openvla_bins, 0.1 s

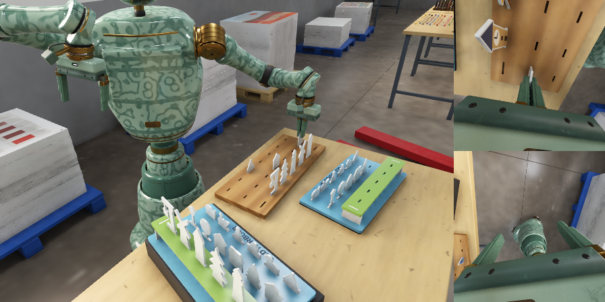R -388 -135 856, -13 86 49, -96 -23 15, 110. L 280 -66 1187, 2 86 52, -81 -29 51, 3. Base. Camera 627, -3 -86 -52

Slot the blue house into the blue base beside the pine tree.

128 128 128 128 128 128 255 127 127 127 128 128 128 0 128 128 128
